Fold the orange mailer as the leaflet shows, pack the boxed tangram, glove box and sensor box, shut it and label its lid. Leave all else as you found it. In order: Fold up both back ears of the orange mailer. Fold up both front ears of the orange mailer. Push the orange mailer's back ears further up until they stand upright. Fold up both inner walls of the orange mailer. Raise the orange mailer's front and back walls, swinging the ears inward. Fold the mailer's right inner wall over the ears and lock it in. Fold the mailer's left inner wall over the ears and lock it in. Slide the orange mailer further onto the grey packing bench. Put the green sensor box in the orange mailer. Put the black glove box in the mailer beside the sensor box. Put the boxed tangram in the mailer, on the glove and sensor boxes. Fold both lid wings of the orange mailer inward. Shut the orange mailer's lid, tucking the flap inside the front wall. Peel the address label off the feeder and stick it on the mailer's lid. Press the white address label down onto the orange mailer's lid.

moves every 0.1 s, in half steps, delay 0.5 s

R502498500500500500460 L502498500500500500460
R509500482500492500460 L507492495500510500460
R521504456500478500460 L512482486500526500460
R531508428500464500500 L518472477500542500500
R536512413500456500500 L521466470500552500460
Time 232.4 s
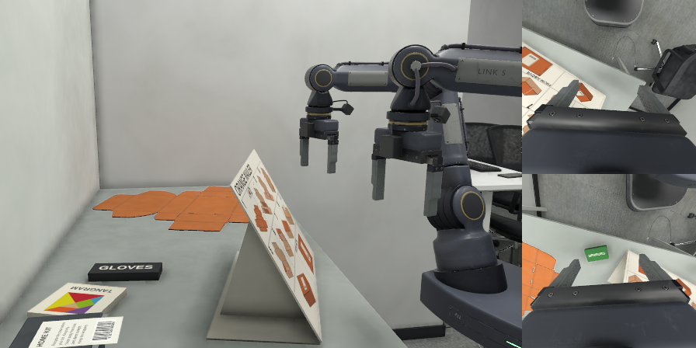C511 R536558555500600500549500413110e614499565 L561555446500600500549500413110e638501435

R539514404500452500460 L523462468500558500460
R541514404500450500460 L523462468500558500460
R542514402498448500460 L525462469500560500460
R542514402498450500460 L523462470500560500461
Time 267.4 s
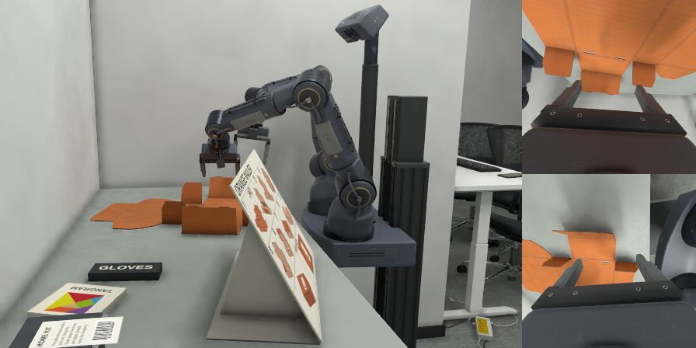C511 R489575670487599498599513506100e552499724 L464583644497577564400501495100e530508571

hold
R502498501
L503500495
L514504473500508500500
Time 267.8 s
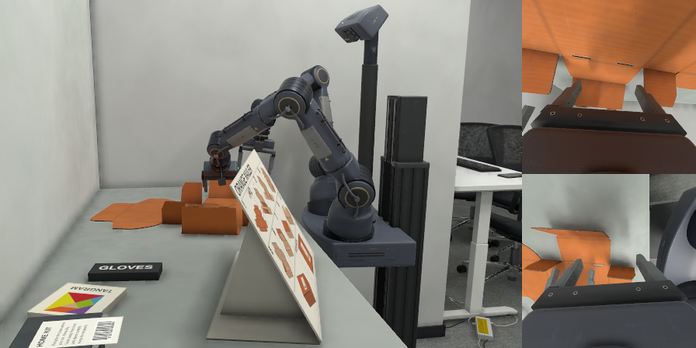C511 R491585669486599500599514506100e549499723 L464597656497577564400501495100e520513576

L524508450500516500500
L527520445500518500500
L523530459500514500500
L516532479
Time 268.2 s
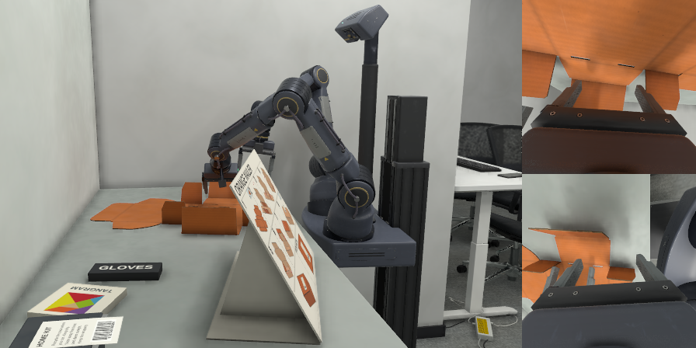C511 R491585669486599499599514506100e549499723 L464597655497577564400500495100e520513577

L507528496
L503526505
L501524504
L501518502
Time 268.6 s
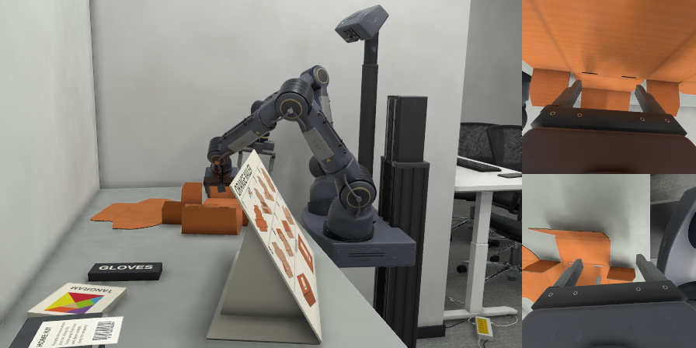C511 R491585669486599499599514506100e549499723 L469601646504577564400500505100e521514571

L500518506
L497520518500496500500
L491520533498492499500
L486520552498486499500
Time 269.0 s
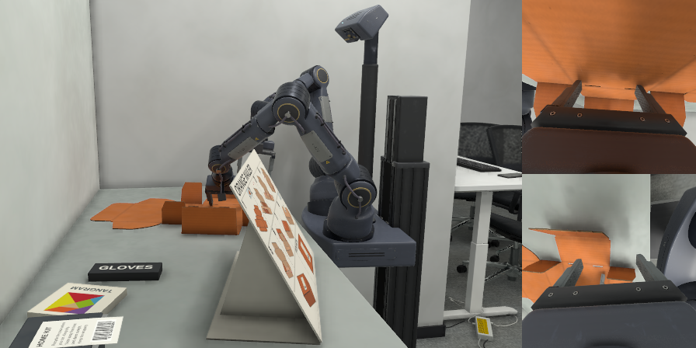C511 R491585669486599499599514506100e549499723 L469606646504576564400500506099e519516570

L483522564498484499500
L485522562500484500500
L489522549500488500500
L494524531
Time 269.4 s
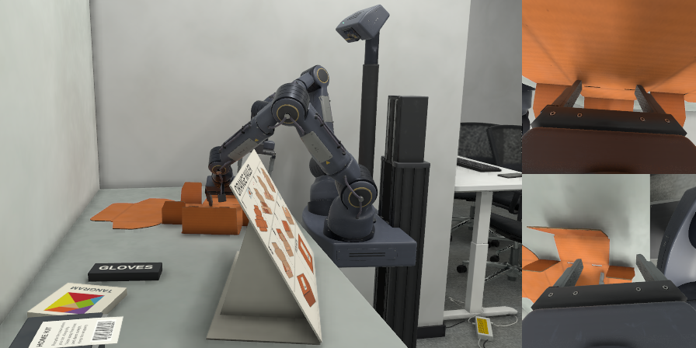C511 R492585668486599500599514506100e549499722 L468606648503576565400500504099e518517571

L497524518498496499500
hold
L502524509
hold
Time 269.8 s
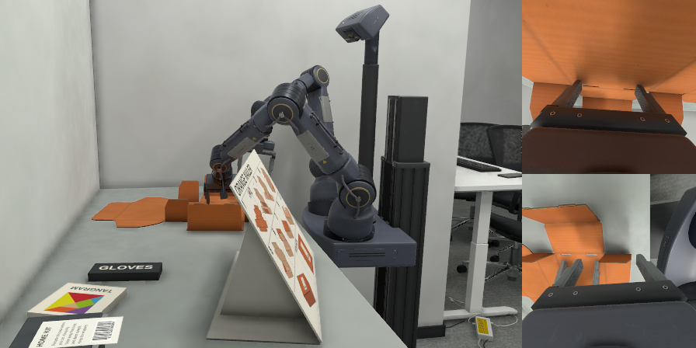C511 R492585668486599500599514506100e549499722 L465606657497576565400500495099e515517577

hold
R500512500
R500528500
R502540501
R502542501500502500500
R502538499
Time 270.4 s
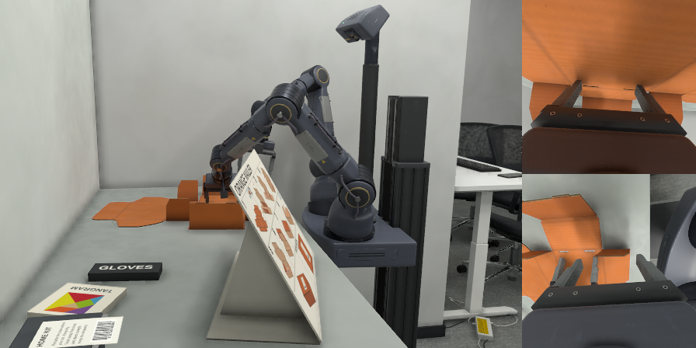C511 R492585669486599500599514506100e549499723 L464606658496576565400500494099e515517578

R501530498
R492516500
R481506501
R479496501
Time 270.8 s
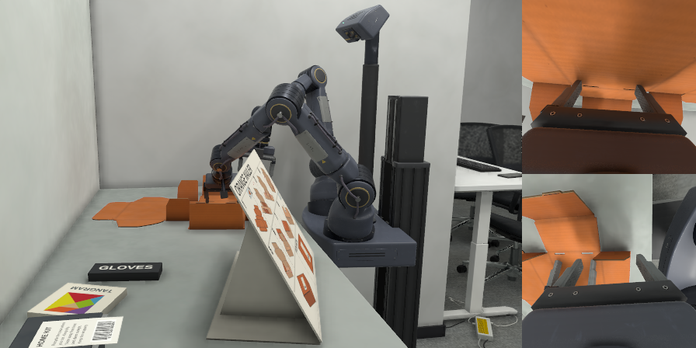C511 R492592668486599500599514505100e546499721 L464606658496576565400500494099e515517578

R481488501
R477478500499500498500
R467470499499502496500
R455466498
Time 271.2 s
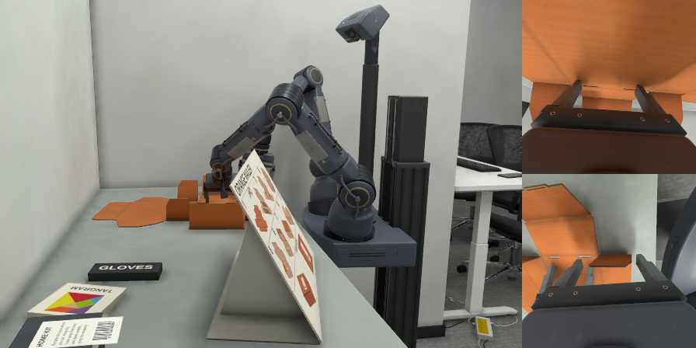C511 R490596668486599500599514505100e542500720 L464606658496576565400500494099e515517578

R442466499501500498500
R428472497499500496500
R418482499499500496500
R414500498501500498500
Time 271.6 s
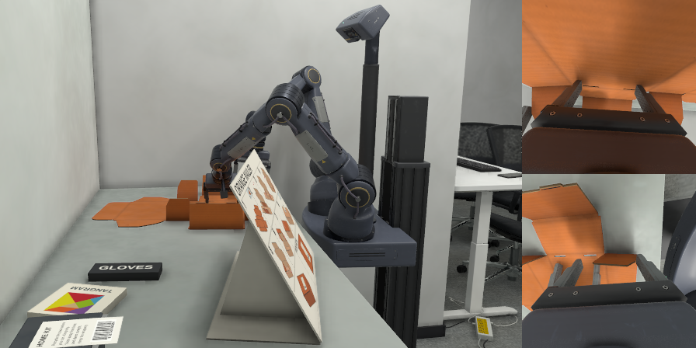C511 R486593668489599500599511505101e540500720 L464606658495576565400500493099e515517578

R419508499501500498500
R444490500500500494500
R465464501500500492500
R447460498501500490500
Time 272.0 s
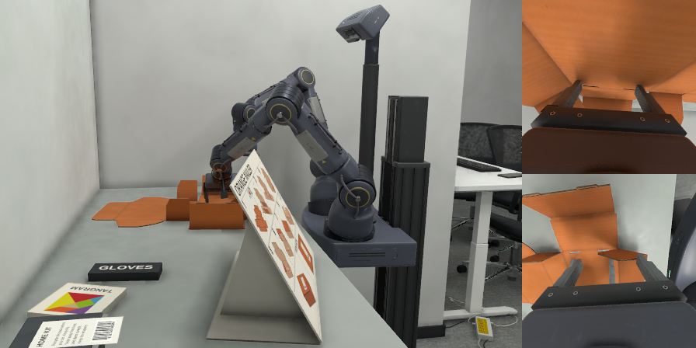C511 R474586667494600500600506505100e532502717 L464606658495576565400500493099e515517578

R414476496501500488500
R391492496500500485500
R391502496500500485500
R407532498502502486500
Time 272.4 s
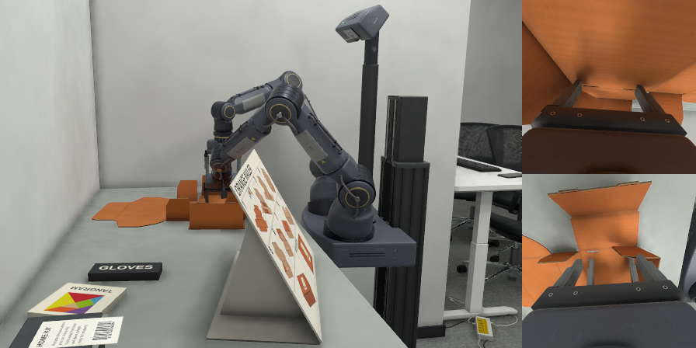C511 R463585667499600500600501505100e523505714 L464606658495576565400500493099e515517578

R432562498502500486500
R461576500501500490500
R481570501500500494500
R496542501
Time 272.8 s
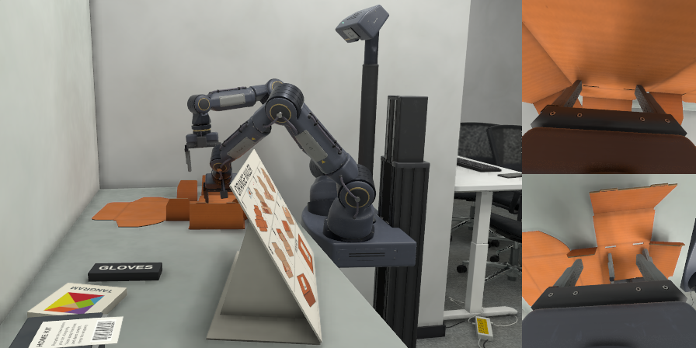C511 R442580666511599500599489505100e504517705 L464606658495576565400500493099e515517578

hold
R502500501500500500500
hold
hold
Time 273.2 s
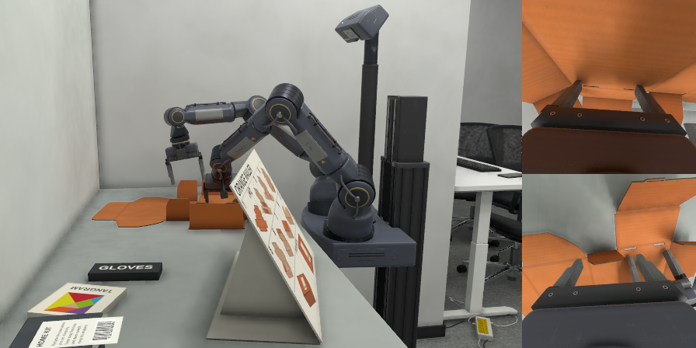C511 R433593665519598501598481505100e492530698 L464606658495576565400500493099e515517578

R514498502501500498500
R526496503
R526492505501500498500
R516486502
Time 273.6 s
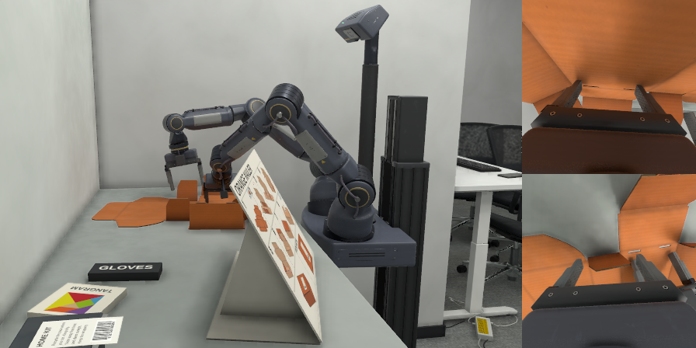C511 R432596665519598501598481505100e491530698 L464606658495576565400500493099e515517578

R520478501499500496500
R531468502500500494496
R541464503501500490500
R547468502501498488487
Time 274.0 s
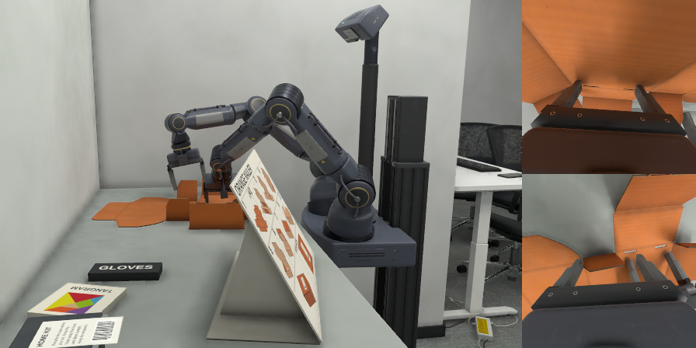C511 R435595665520598501598480505100e493529699 L464606658495576565400500493099e515517578

R553474502500498485500
R555482504500500485479
R553492504500500484500
R549500503502500484500
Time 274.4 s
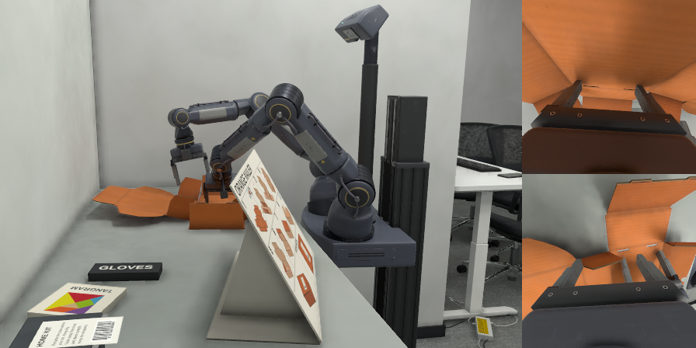C511 R439590666521598501598479504101e495525701 L464606658495576565400500493099e515517578

R547506504502498486500
R545512504501498490500
R542518505500500492500
R538522506 L505520505
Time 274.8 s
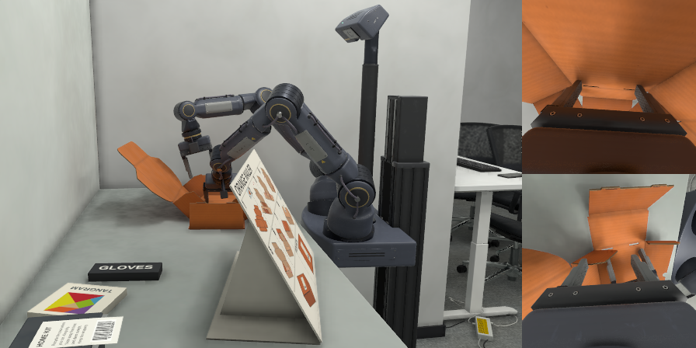C511 R449583666528596501596472504080e500520704 L464606658495576565400500493099e515517578

R524520504 L507500498498502499500
L513474489498504499500
R505514503 L537444485
L559422489
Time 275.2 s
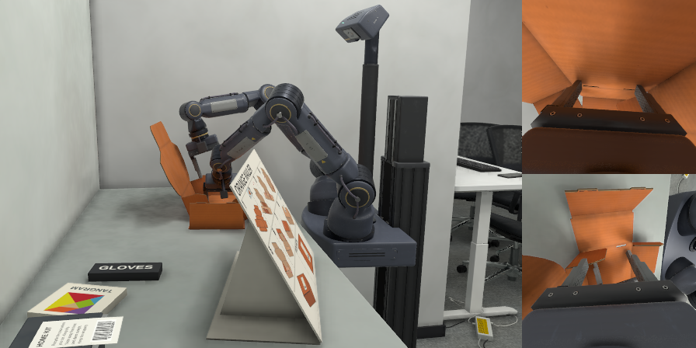C511 R457584666532595502595468504079e504517706 L464606658495576565400500493099e515517578

L582424497
L588440503
L588478505e566466495
L581514505500502500500
